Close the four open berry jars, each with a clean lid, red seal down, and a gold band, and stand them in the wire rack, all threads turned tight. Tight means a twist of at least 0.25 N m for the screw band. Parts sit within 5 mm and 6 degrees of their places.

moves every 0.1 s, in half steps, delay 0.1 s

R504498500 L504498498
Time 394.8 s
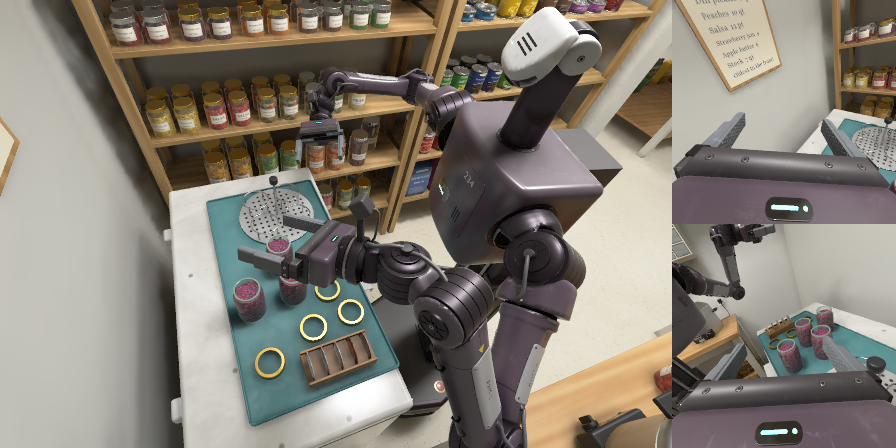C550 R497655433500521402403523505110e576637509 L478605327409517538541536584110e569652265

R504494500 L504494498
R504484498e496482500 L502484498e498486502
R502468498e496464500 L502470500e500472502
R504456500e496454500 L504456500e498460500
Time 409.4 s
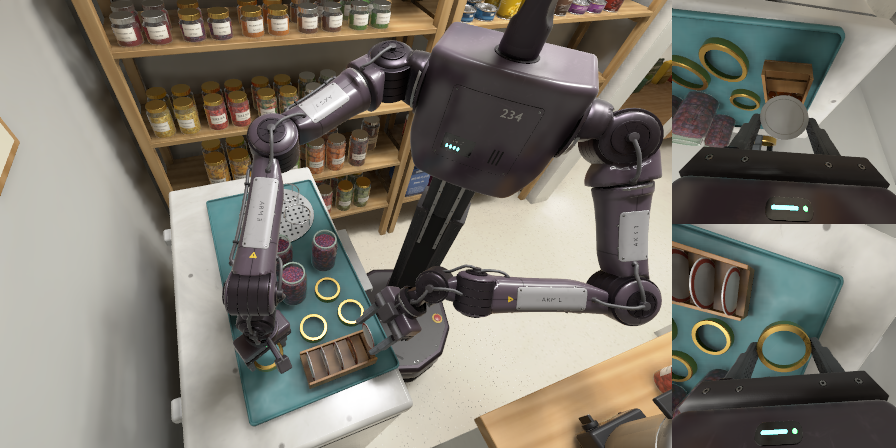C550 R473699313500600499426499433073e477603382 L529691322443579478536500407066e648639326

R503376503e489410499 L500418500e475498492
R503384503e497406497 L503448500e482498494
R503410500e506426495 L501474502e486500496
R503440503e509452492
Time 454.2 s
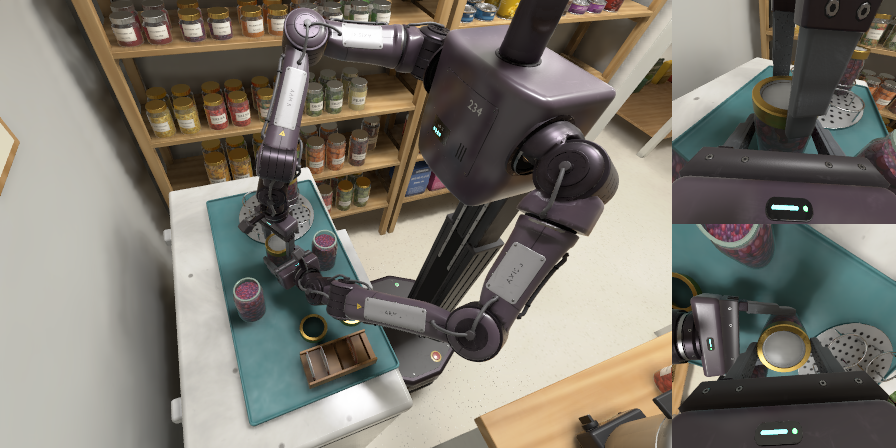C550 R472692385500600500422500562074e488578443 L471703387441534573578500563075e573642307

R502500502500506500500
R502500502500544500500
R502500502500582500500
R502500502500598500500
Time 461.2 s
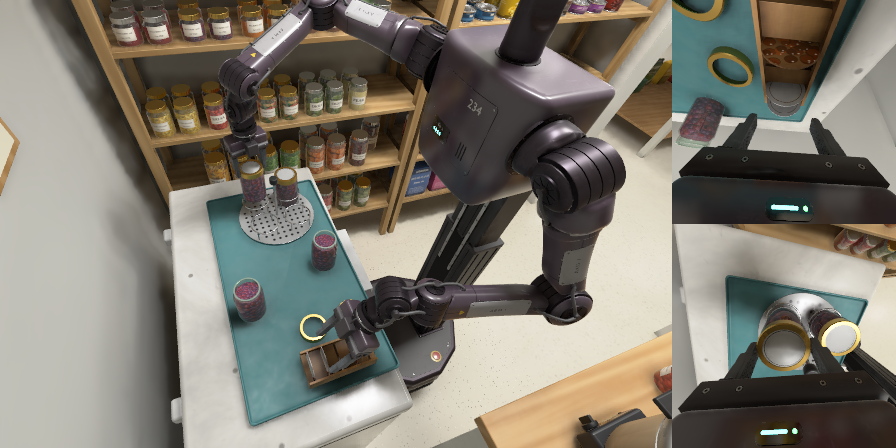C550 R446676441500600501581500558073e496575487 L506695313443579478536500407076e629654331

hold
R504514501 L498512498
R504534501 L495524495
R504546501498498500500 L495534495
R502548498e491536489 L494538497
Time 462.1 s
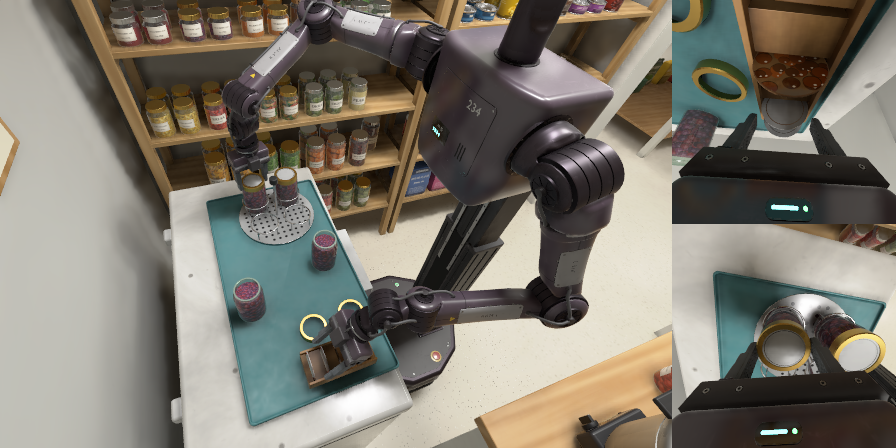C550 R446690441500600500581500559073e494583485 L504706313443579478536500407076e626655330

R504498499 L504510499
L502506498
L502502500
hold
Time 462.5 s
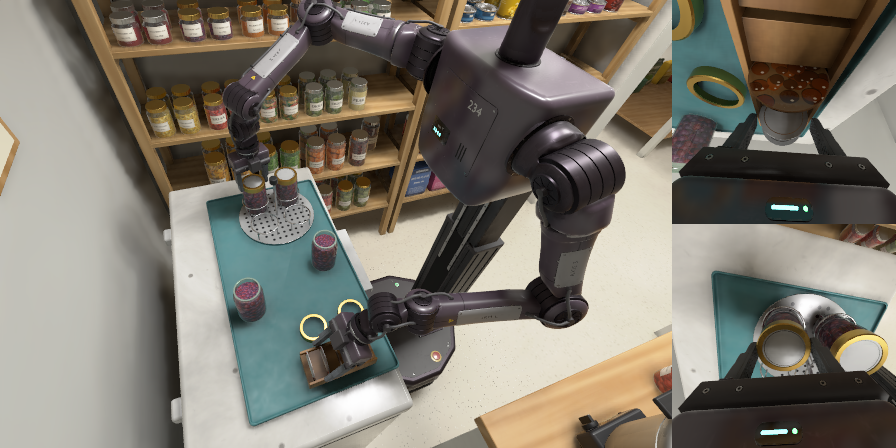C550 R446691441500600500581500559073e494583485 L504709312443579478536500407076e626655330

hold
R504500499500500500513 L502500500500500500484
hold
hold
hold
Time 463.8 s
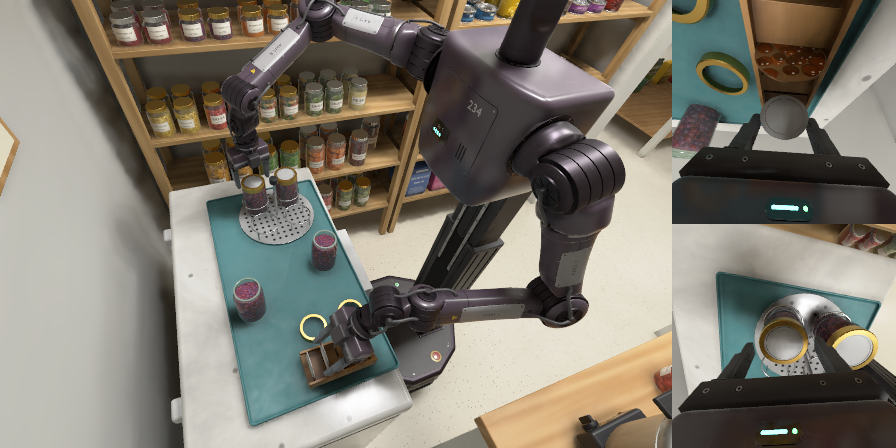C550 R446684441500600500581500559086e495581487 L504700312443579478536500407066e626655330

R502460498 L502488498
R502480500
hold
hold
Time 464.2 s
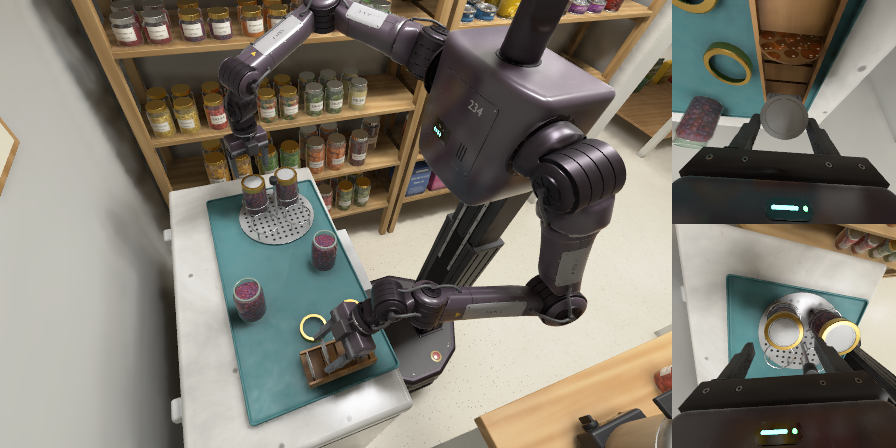C550 R446675441500600500581500559086e496577488 L504696312443579478536500407066e626656331

hold
B500500501
B500500511
B500500528
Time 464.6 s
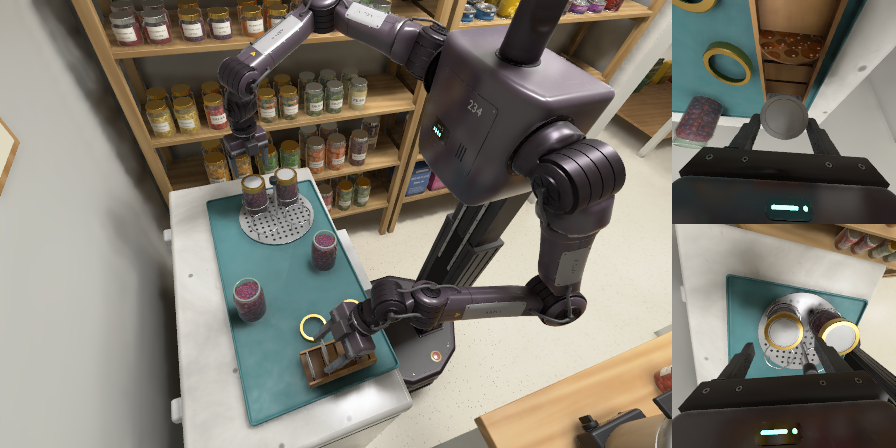C550 R446675441500600500581500559086e496577488 L504696312443579478536500407066e626656331

B500500545
B500500554
B500500555
B500500546
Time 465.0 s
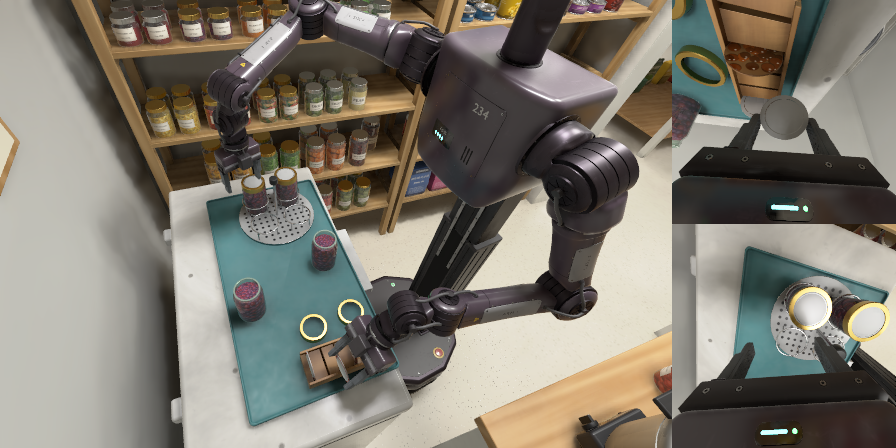C550 R443675422500600500573500568086e487577475 L516696302446579471547500412066e635656335

B500500531
hold
hold
hold
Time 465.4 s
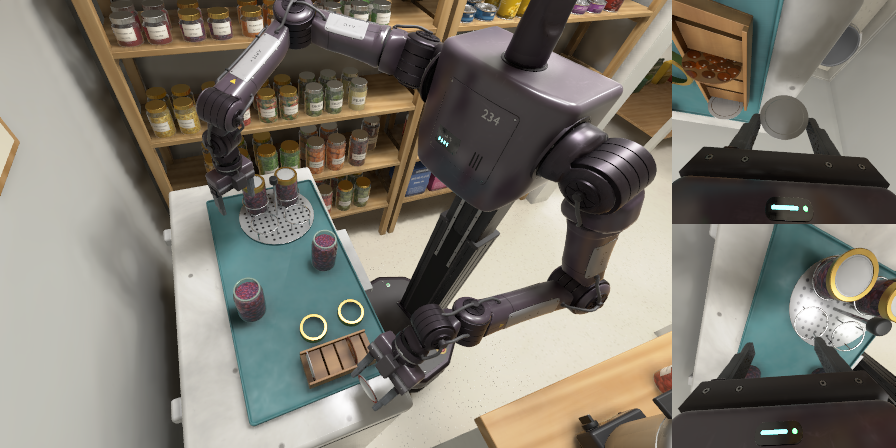C550 R443675406500600500566500575086e481577463 L528696293449579466556500417066e643656339

R502498501
hold
hold
hold
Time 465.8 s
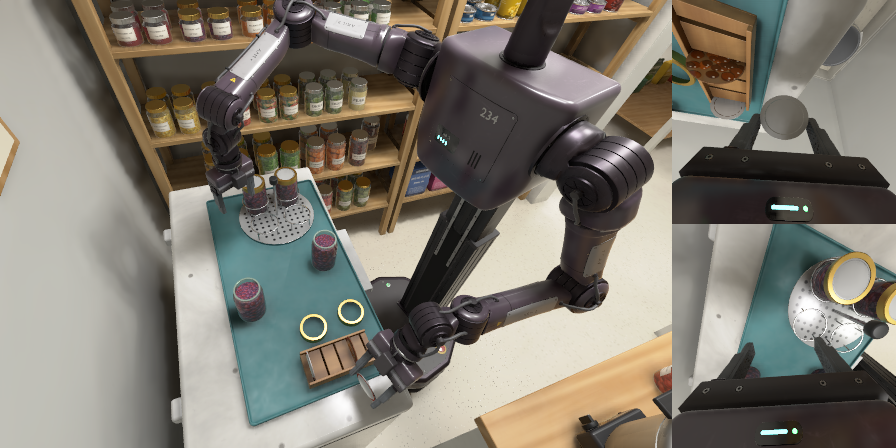C550 R442675408500600500566500575086e481577464 L527696294449579466556500417066e642656339

hold
hold
R513504488498484506500
R524510470496462511500
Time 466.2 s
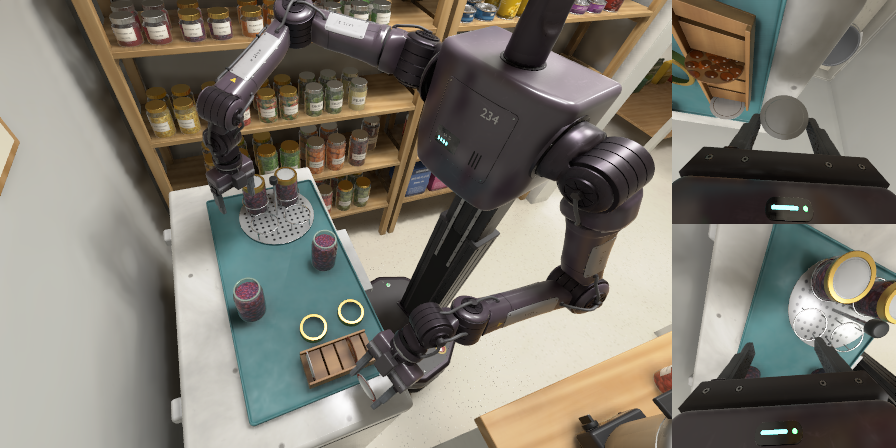C550 R443675407500600500565500576086e481577464 L527696294449579466556500417066e642656339

R540518449497438520500
R553524430496416528500
R561528420496406533500e495518490
R562528418498404535500e492518476
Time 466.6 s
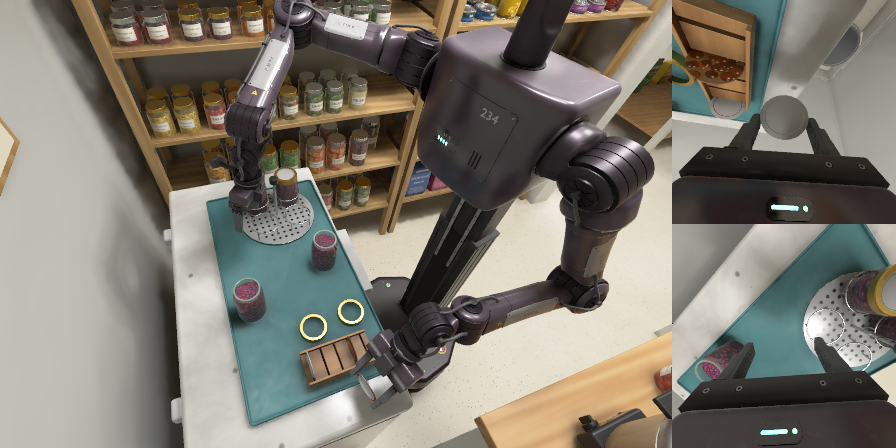C550 R452680394484598493516510598086e481578464 L527696294449579466556500417066e642656339

R562528418500404534500e492508465
R565528417503404533500e489514453
R567530416508404531500
R571532417516404527500e492526429
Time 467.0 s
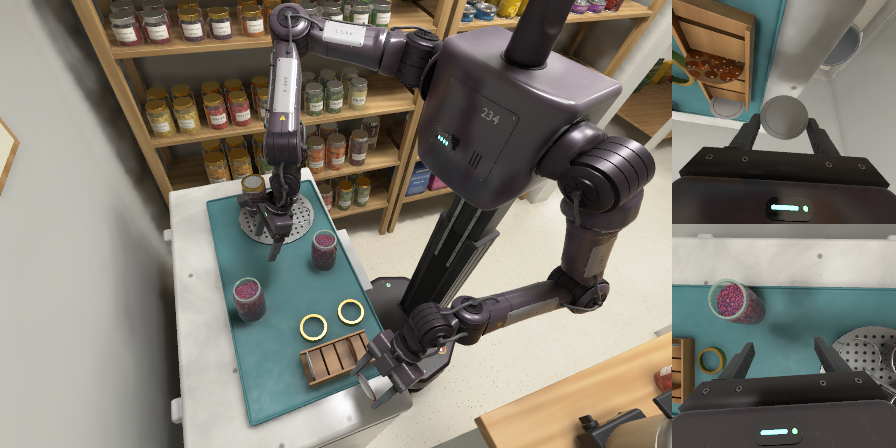C550 R466687376471593477444503583086e479581457 L527696294449579466556500417066e642655339

R573532418520404520500e494524417
R574532421524402515500e502510403
R573532423527402512500e512500387
R574532425528404510500e521504384
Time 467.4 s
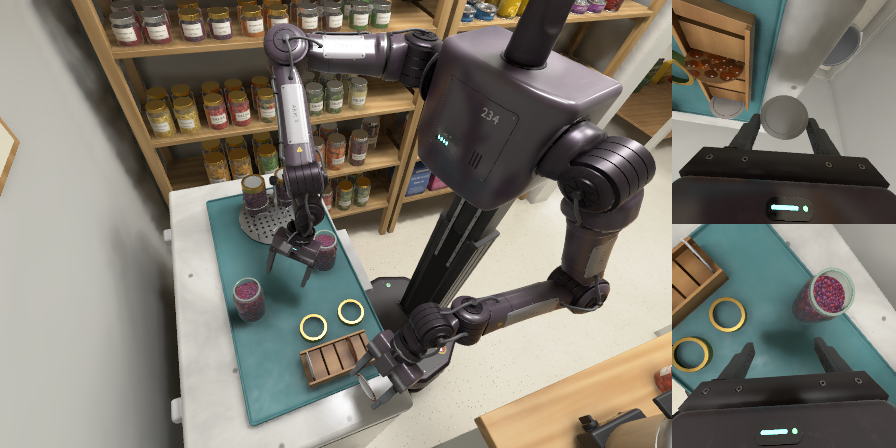C550 R481695358477593472404483521086e478585438 L527696294449579466556500417066e642655339

R574530427527404508500e528516395
R570530432525408507500e534520402
R553522449519428505500e533526427
R533514467511452504500e522524457
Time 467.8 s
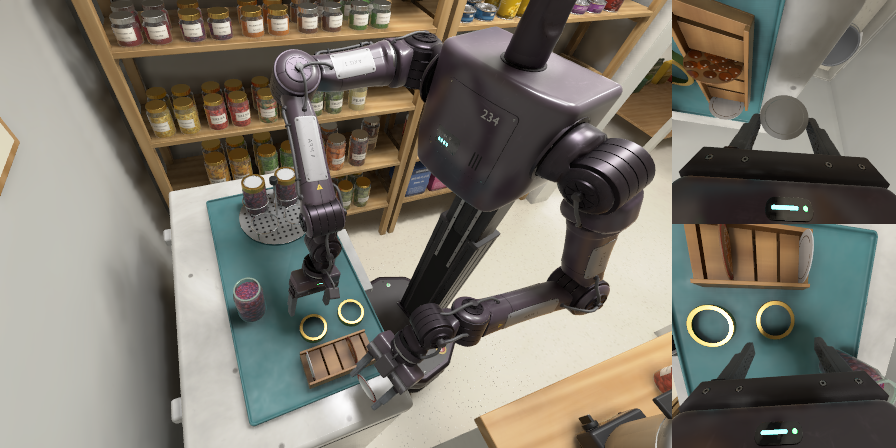C550 R497702341489597479416480450086e485587414 L527696294449579466556500417066e642656339

R516506487504476501500
hold
hold
hold
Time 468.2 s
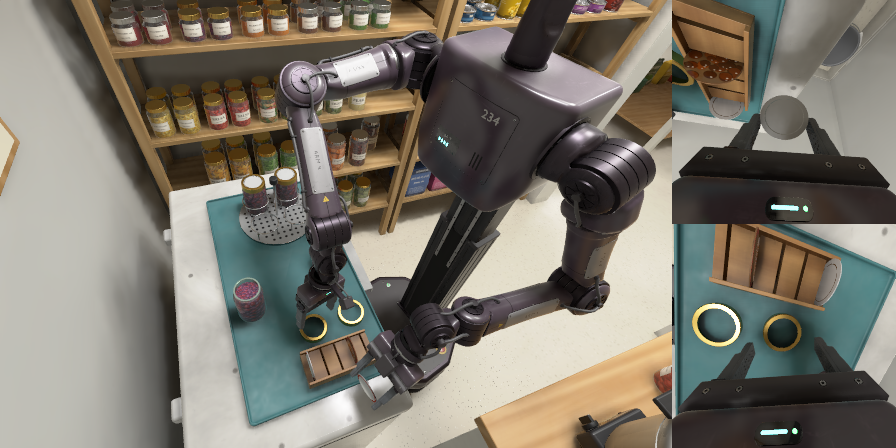C550 R500703338491598481425481437086e487590408 L527696294449579466556500417066e642656339

hold
hold
hold
R498500506
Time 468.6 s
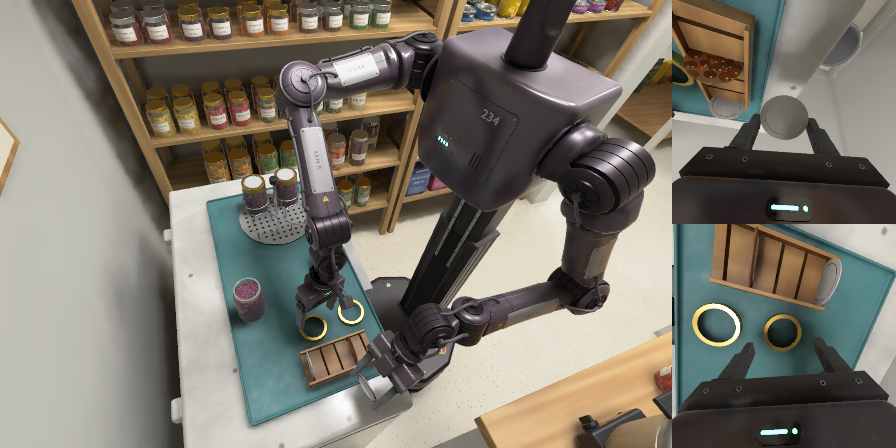C550 R500703338491598481425481437086e487590408 L527696294449579466556500417066e642656339

hold
hold
hold
R499518497513500494500
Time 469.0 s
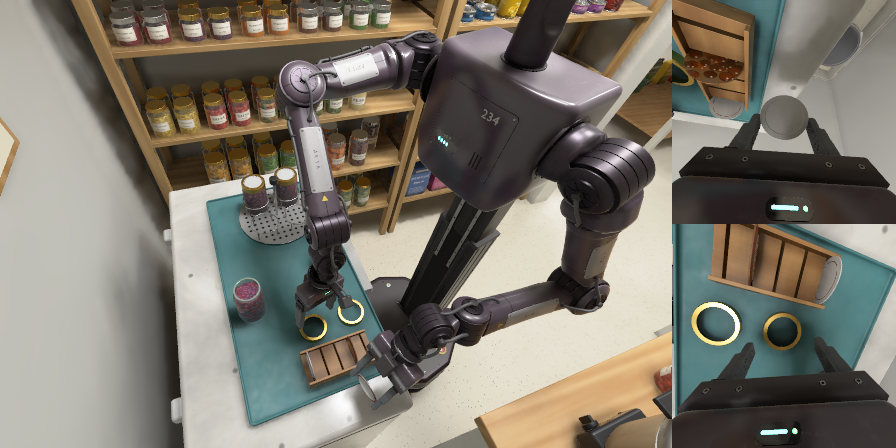C550 R499703339491598481425481437086e487590409 L527696294449579466556500417066e642656339

R496538492524500487500
R499552491526500488500
R500558494521500491500
R501544496510500495500
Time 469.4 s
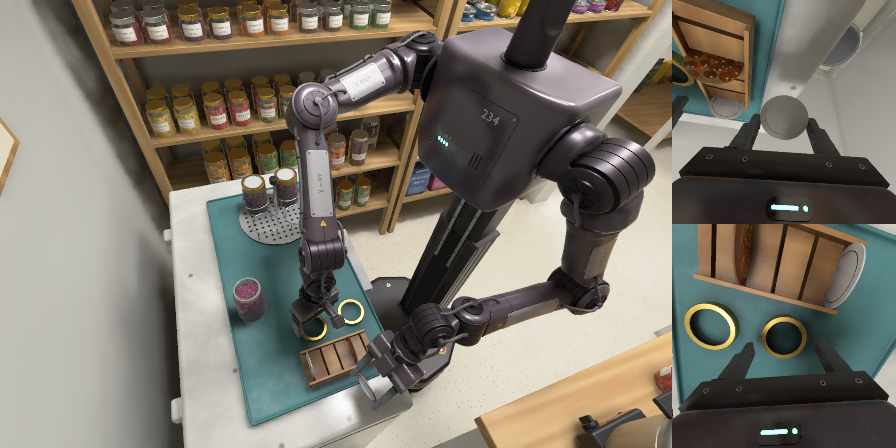C550 R499713337499600497424497435086e494596400 L527696294449579466556500417066e642656339

R499526502
R500512506
R500508504500500500478
hold
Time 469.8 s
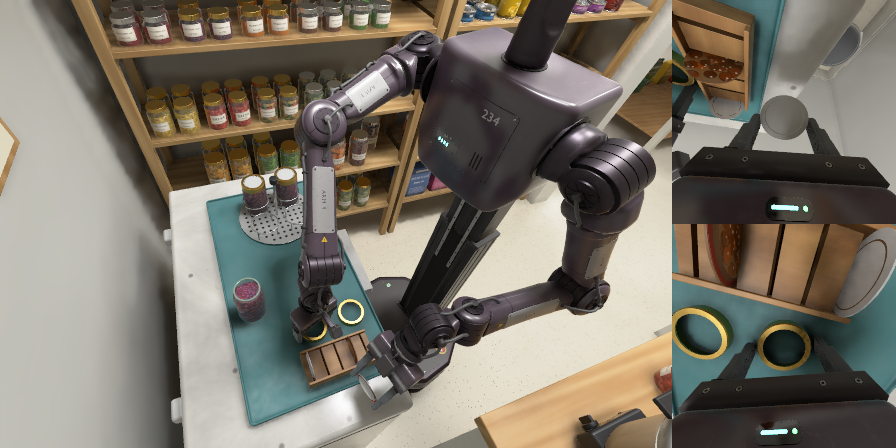C550 R499718337500600500424500435086e498602396 L527696294449579466556500417066e642656339

hold
hold
hold
hold
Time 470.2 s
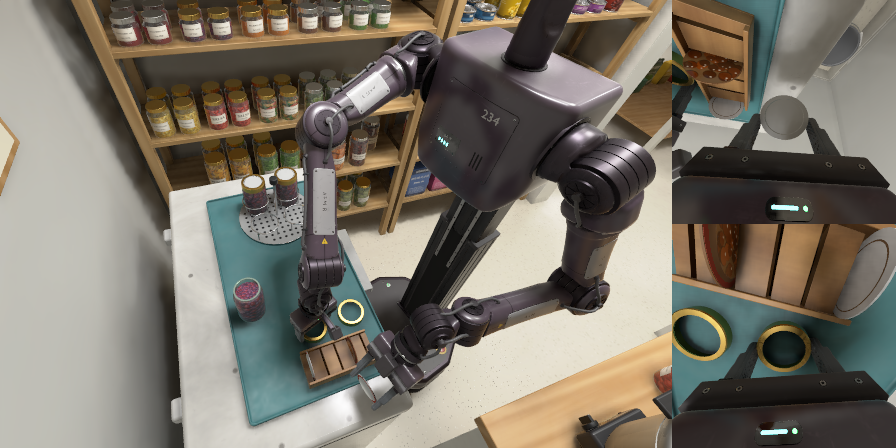C550 R499719336500600501424500435074e499603395 L527696294449579466556500417066e642656339

R500496504 L499498504498502499500
R500480504 L494496511493516495500
R499462508497500501500 L485494518484532492500
R491450524489502507500 L472490530471556485500
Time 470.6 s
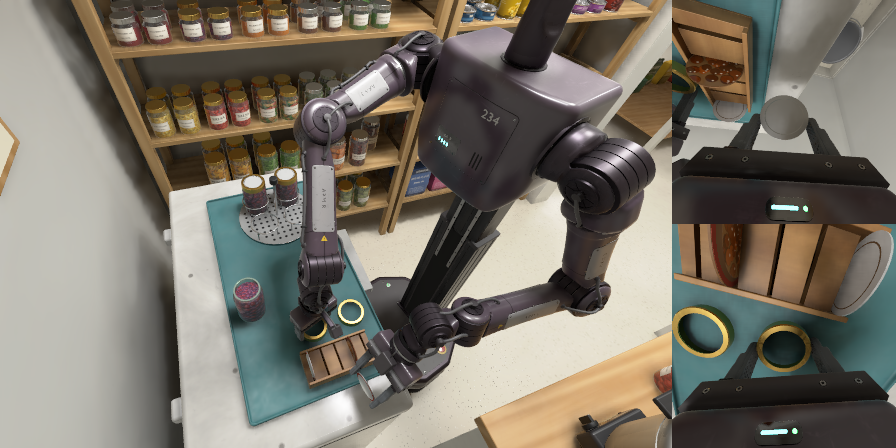C550 R498716337500600500424500435073e498601396 L526696295448579467548496413066e642656338

R483446545479504511500 L463488542461576479500
R476444566470506517500e429468617 L459486547454582479500
R468442580466508524500e434472638 L457486546453584483500e472478426
R459438587467510526500e454462632 L457484546451584484500e465486434
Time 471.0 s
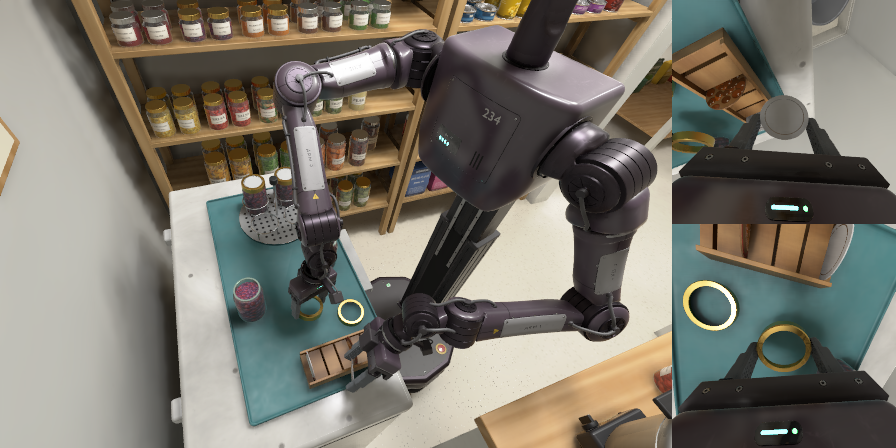C550 R494704347488598483423480440073e485592413 L518693303443578474492463407066e640651323

R454436585473510526500e471470630 L459486547451584484500e457486442
R438436575484510522500e484482624 L460484545450586486500
R426440569492510516500 L460488545449586488500
R417442559498510510500 L457488546448586491500
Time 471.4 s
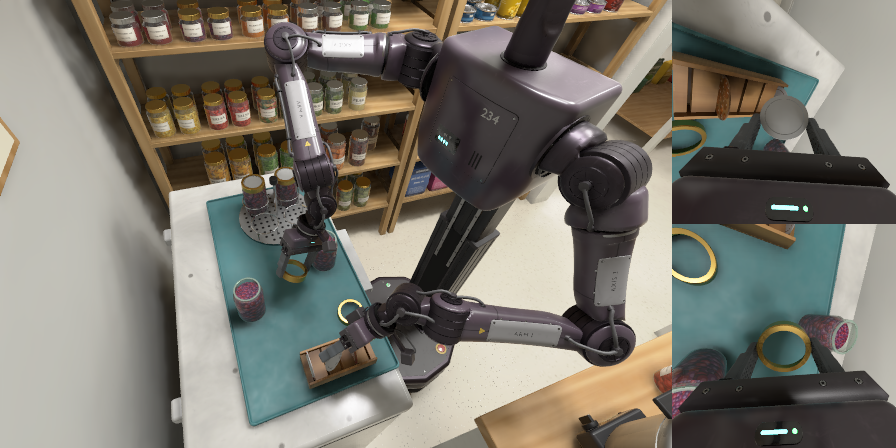C550 R481690365469590468424456451073e478586443 L508690313438576484437439452066e632647309

R417446552504508508500 L457486546447586493500
R436458540505506504500 L460486545446586495500
R458472527504506501500 L462486546446586497500
R481484512 L461484548444586501500
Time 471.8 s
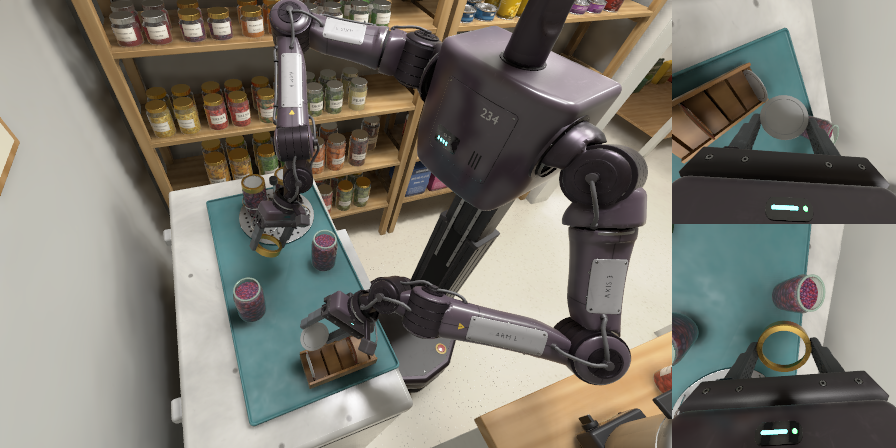C550 R465680375464588471423454455073e480579459 L498688323434575495426438527066e620642300

L459484547444586503500
R503498499499500502500 L460484545445584505500
L463486544446584508500
L462486546445584510500
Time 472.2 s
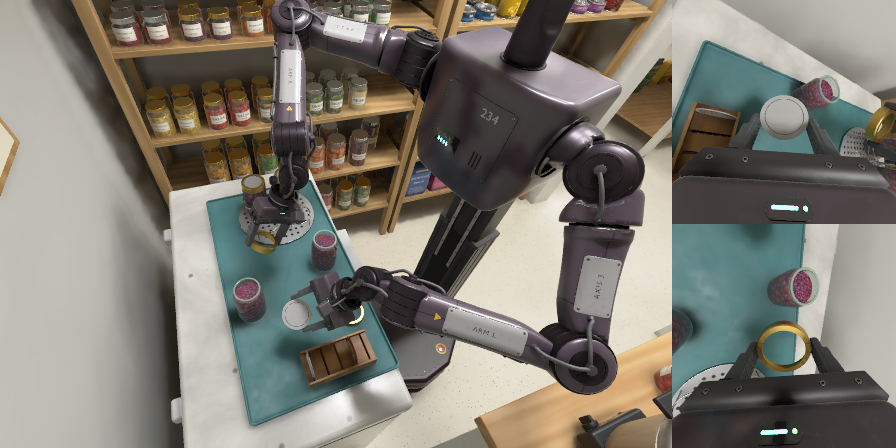C550 R463679376463588471423453456073e480578460 L489685333433574507467462587066e608636295

R504498501 L463486544447580510500
L472488535458562510500
L483492524473542509500
L493494512485522505500
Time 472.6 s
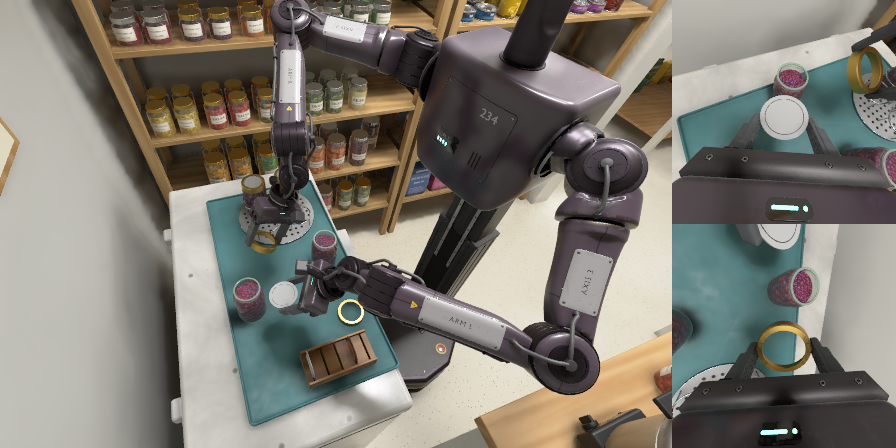C550 R463679376463588471423453456073e480578461 L481683342434573516520496598066e596630293

hold
hold
hold
hold
hold
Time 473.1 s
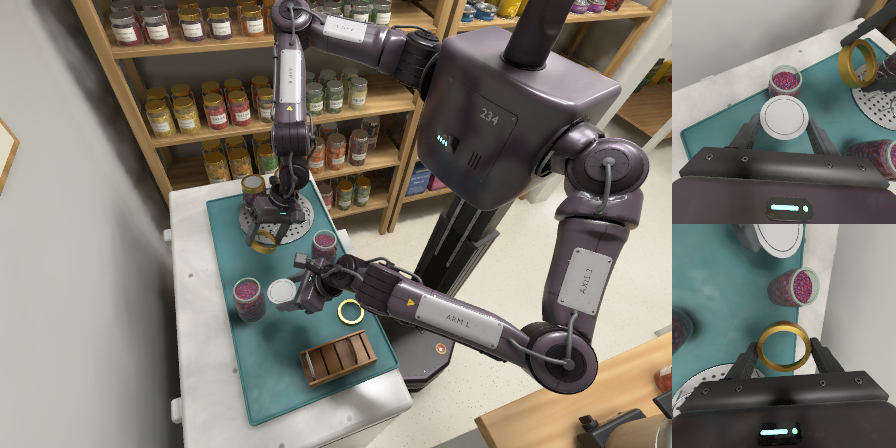C550 R463679376463588471423453456073e480578461 L481682343434573517525500597066e594629292

hold
R503498499
hold
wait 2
L478502507501500503500
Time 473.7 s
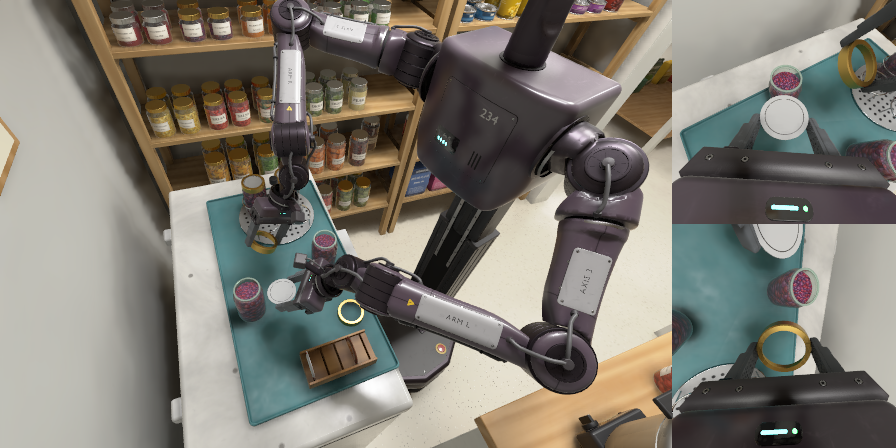C550 R463679376463588471423453456073e480578460 L481682342434573517525500597066e594629292

L450504516502500507500
L416506525502500511500
L398512528503500514500
L421524522503500510500
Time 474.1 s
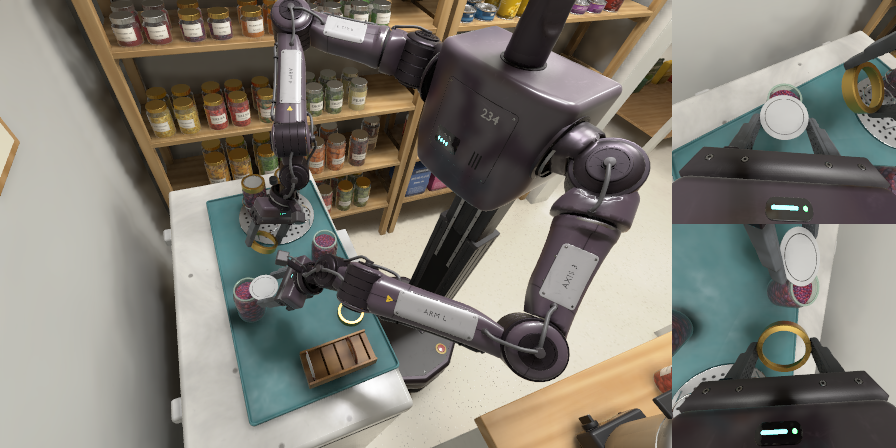C550 R464679376463588471423453456073e480578460 L467684346430569519525500597066e586630297

L459532513502500507500
L488528504
L503520499
L504510500
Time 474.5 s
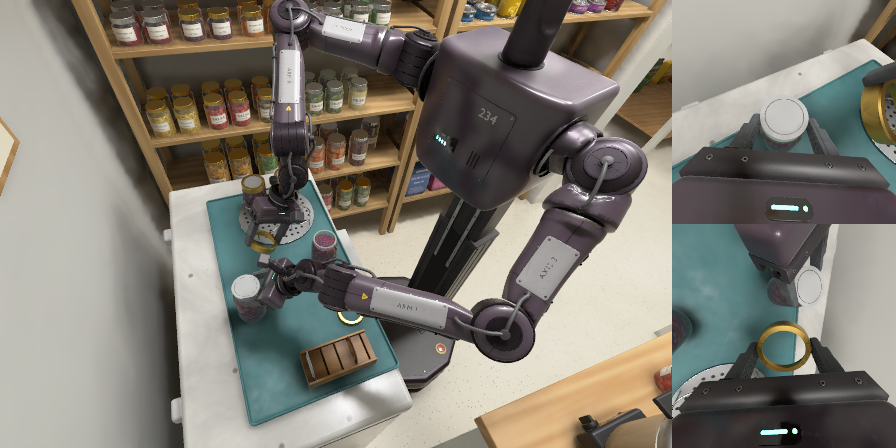C550 R463679376463588471423453456073e480578460 L457690349427565519526500597066e578633304

L503508499
L502504501
L502502501500500500522
hold
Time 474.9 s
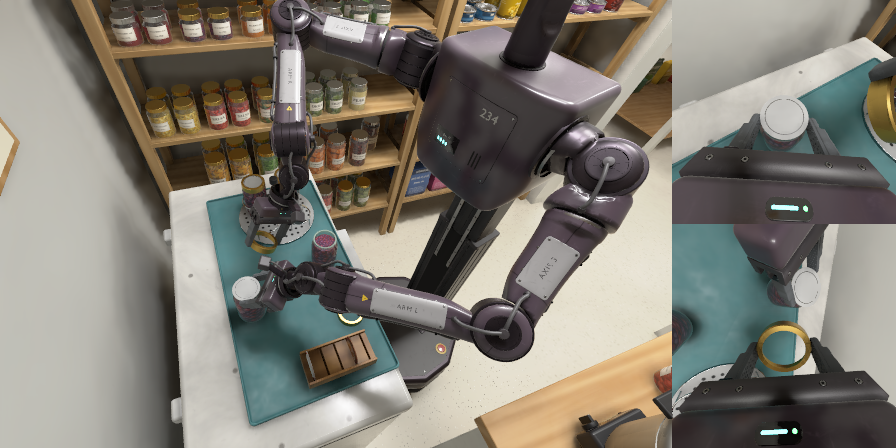C550 R463679376463588471423453456073e480578460 L457692349427565519526500597066e578633305

L504500500
hold
hold
hold
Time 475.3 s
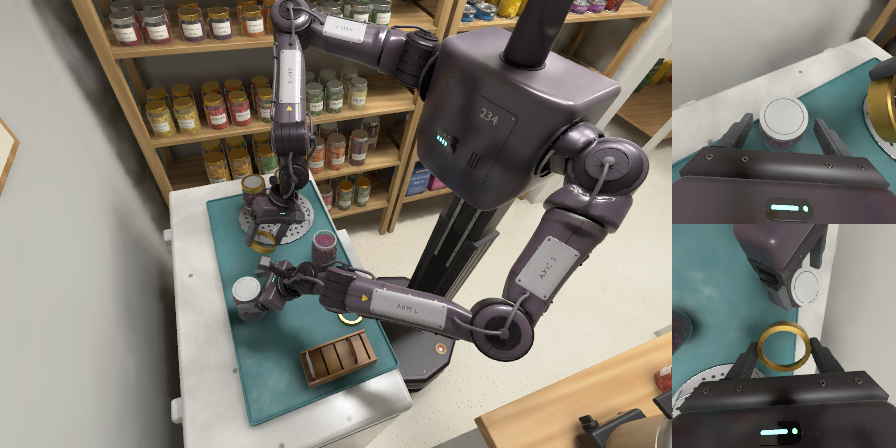C550 R463679376463588471423453456073e480578460 L457692349427565519526500597088e578633305

R503498497 L502500501501500503500
R500500483504498495500 L497510501505500515500
R494504464510494491500 L492524504508500531500
R485510437519488483500 L487534501511500545500
R479512413523482477500 L487534501512500549500
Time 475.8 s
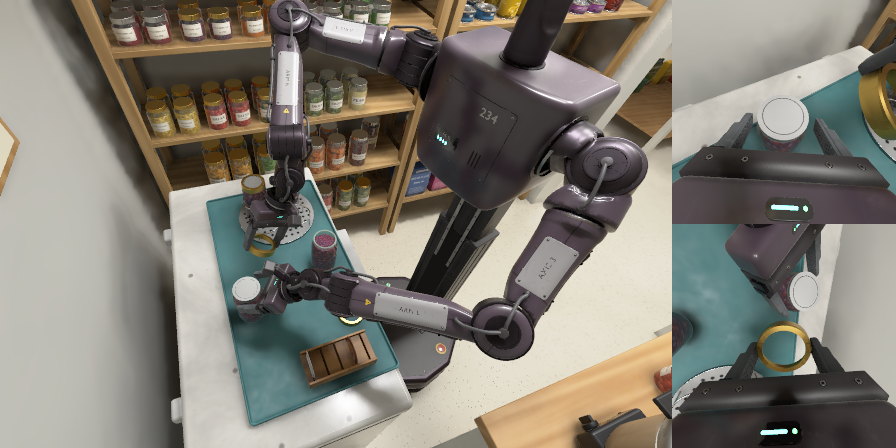C550 R462679372467590474423458453073e479578455 L456695350420556521526499597088e581636306

R478512409526482475500 L494528498507498532500
R483512419523484477500 L500518500
R492514446517488483500 L502510501500500504500
R499516474510492489500 L505506504499500502460
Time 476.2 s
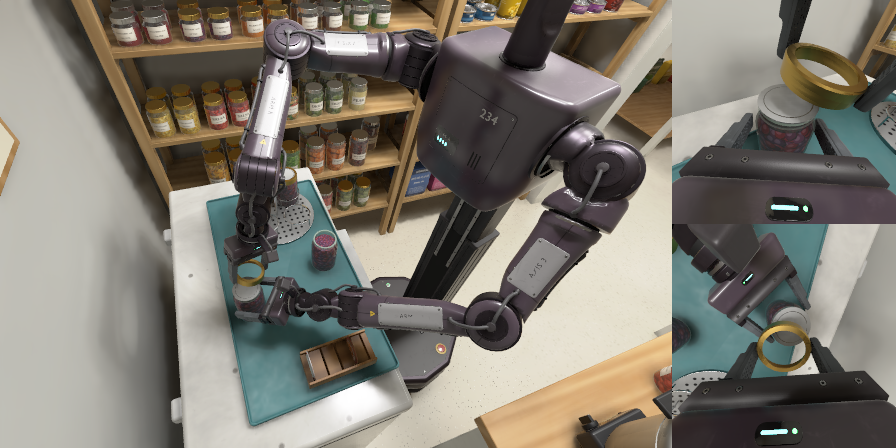C550 R457683353487598489424483437073e480580427 L454702349409535524525500597088e583643313

R500510496 L505500504500500500460
R501502503 L503498503500500500460
hold
L500500500500500500460
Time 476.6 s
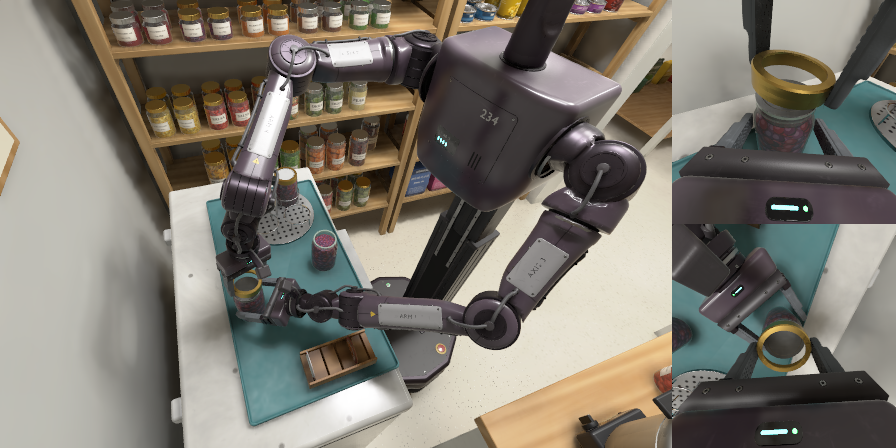C550 R457685350492599493426489434073e483582419 L454703350409534524525500597083e583643314

L501498503500500500490
L501498503500500500490
L501498503500500500490
hold
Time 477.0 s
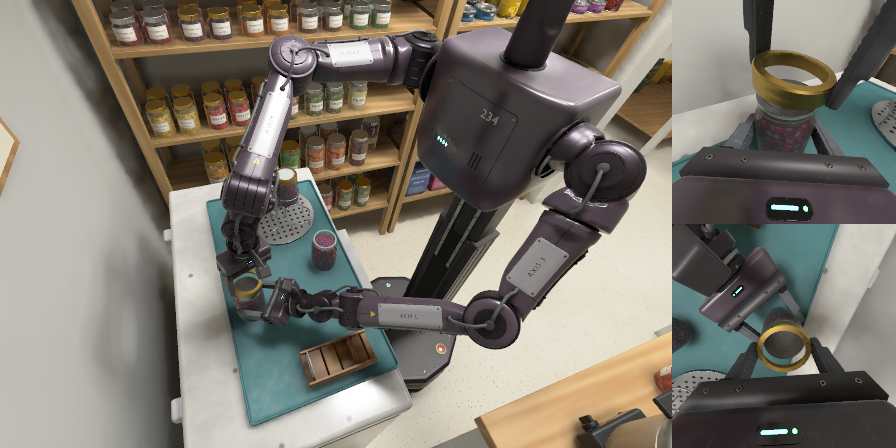C550 R457685349492599493426489434073e483582419 L454703350409534524525500597075e582643314

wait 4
R501498503
R500498504
hold
hold
hold
R502506501
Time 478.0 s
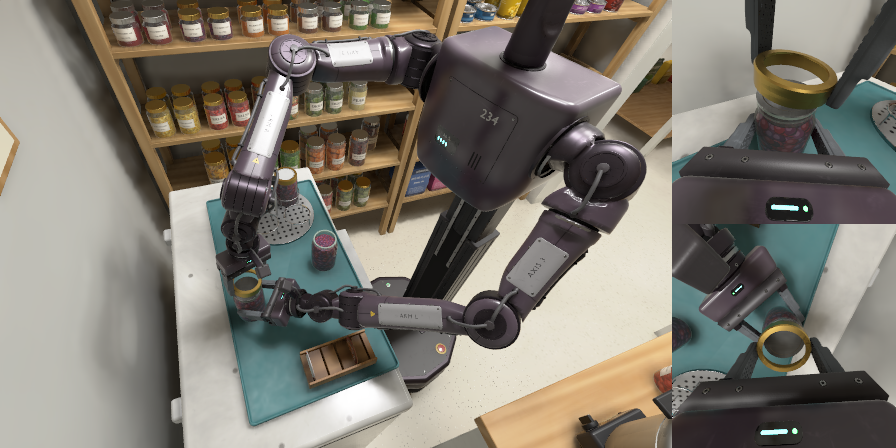C550 R457685350492599493426489434073e483582419 L454703350409534524525500597075e583643314

R502514501
R501516503
R501512503500498500500
R500508500501498498500
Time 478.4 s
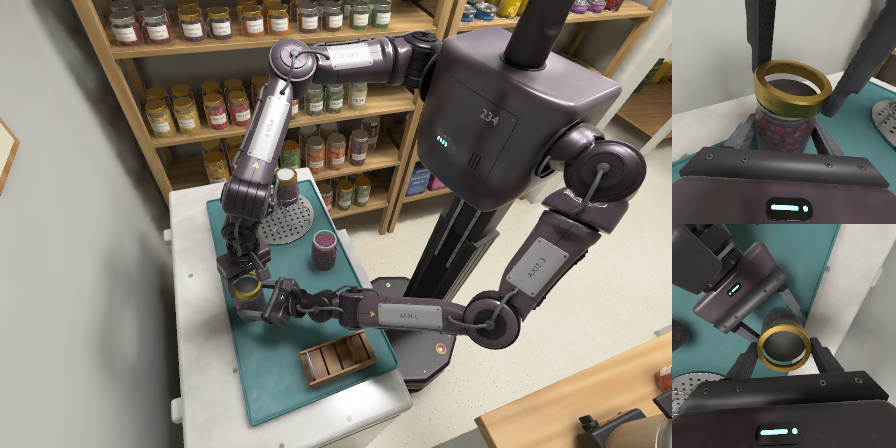C550 R456688350492599493426489433073e483584418 L454703350409534524525500597075e583643314

R501502498503500497500
R501500498506500496500
R500502500507500494500
R499502502507500492500
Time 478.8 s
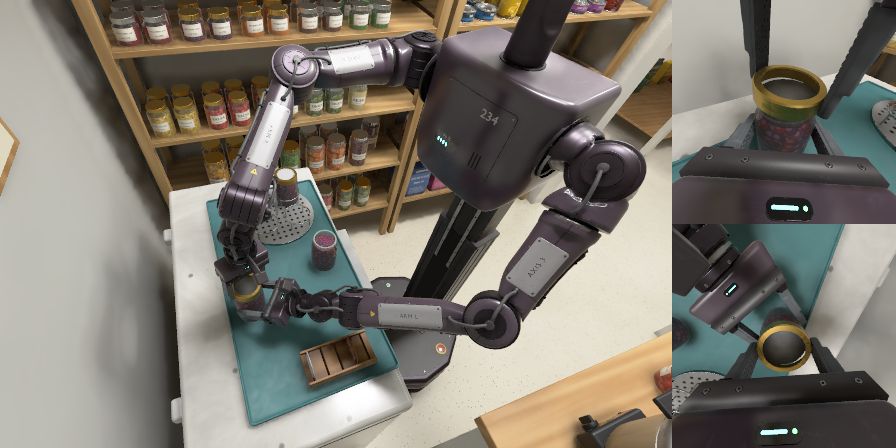C550 R456689349495600496426494433073e484585415 L454703350409534524525500597075e583643314

R501502503507500492500
R503504503506502496500
R503506503
R505504504
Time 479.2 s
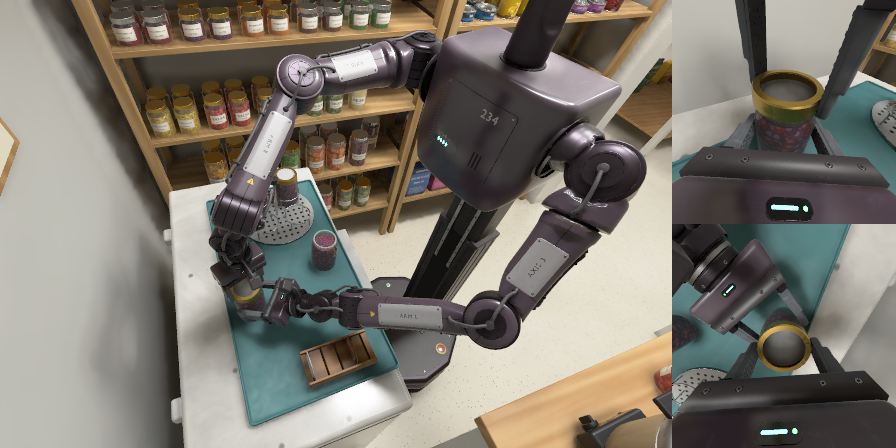C550 R456691349500600501426500433073e487587410 L454703350409534524525500597075e583643314

R500504504
hold
hold
R500504504499546502500
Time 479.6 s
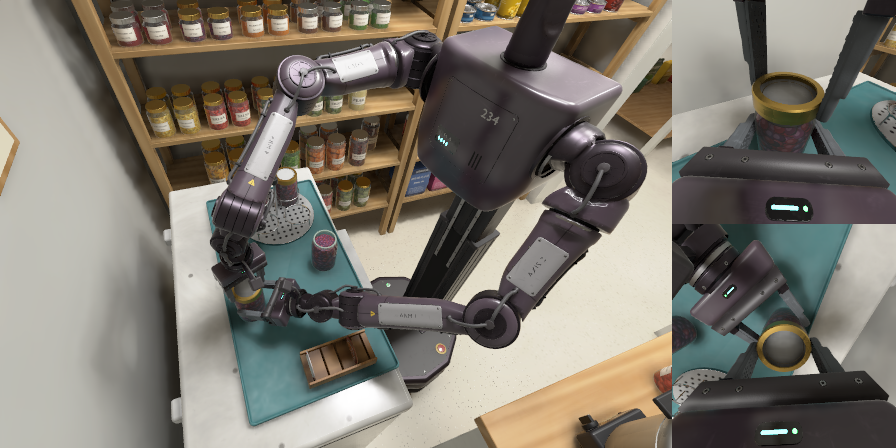C550 R456691349500600501426500433073e487588409 L454703350409534523525500597075e582643314

R501504503499594502500
R501504503500610500500
R501504503499610502500
R501504503499610502500
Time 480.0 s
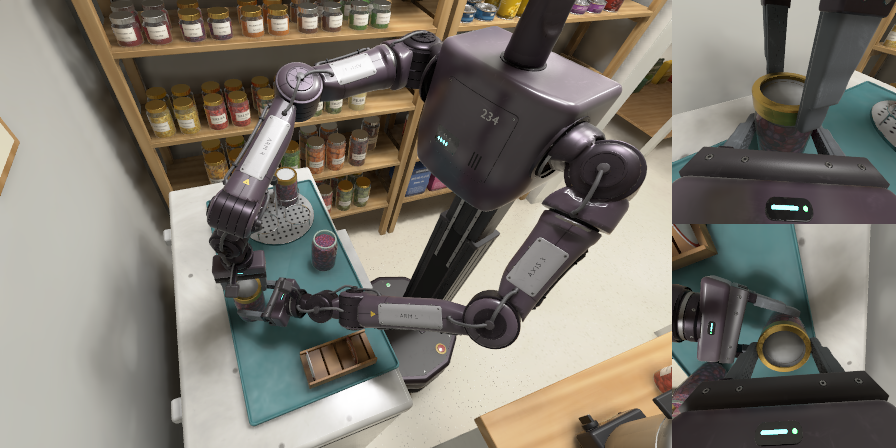C550 R456691349500600501400500492073e487591410 L454703349409534524525500597075e582644314

R501504503499612502500
R501504503499612502500
R501504503499612502500e504518495
R501504503499612502500
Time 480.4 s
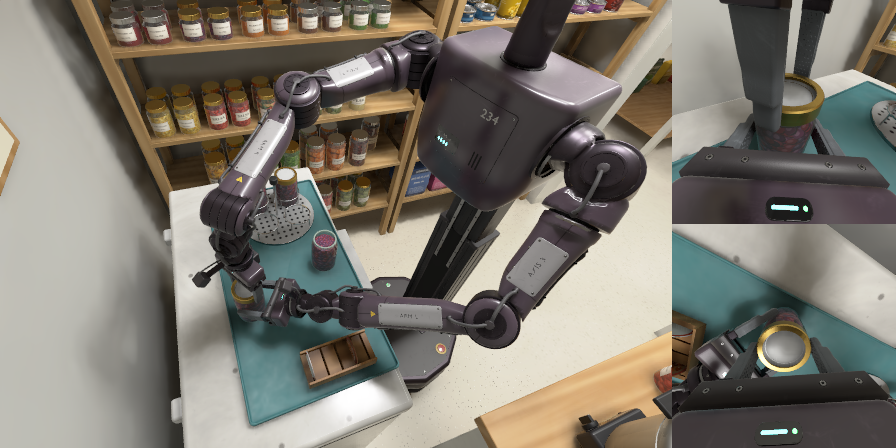C550 R457691349501600500428500569073e486597412 L454703349409534524525500597075e582644314

R499504502500612500500e507508492
R499504502500612500500
R501504503499612502500e503506492
R500504504499612502500e502502494
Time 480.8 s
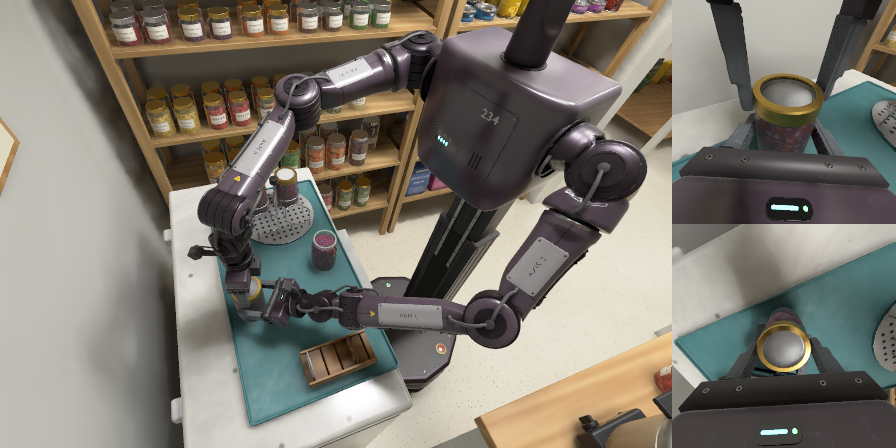C550 R456691349501600500504500600073e486598412 L454703349409534524525500597075e582643314

R499504504500612500500e505504491 Le499504504
R499504504500612500500e504508489
R501504503500612500500
R500504504500612500500e503508491
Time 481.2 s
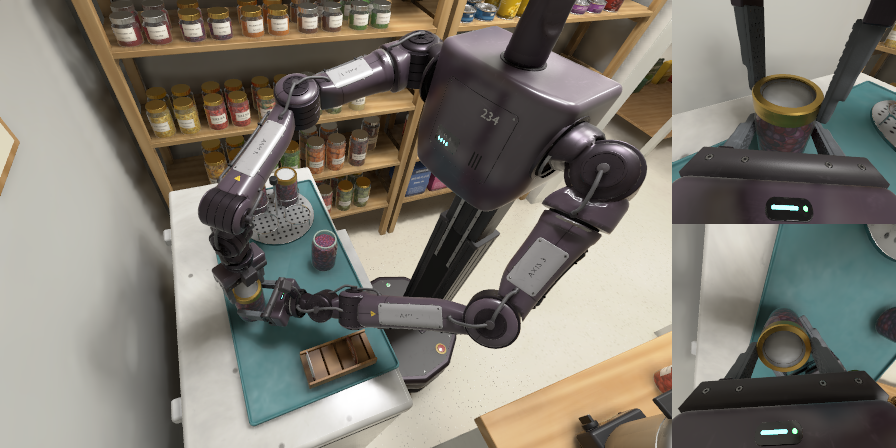C550 R456691349500600499577500564073e486598413 L454703349409534524525500597075e583644315

R500504504500612500500e503502491
R500504504500612500500e503504491
R500504504500612500500e504506489
R500504504500612500500e505506491
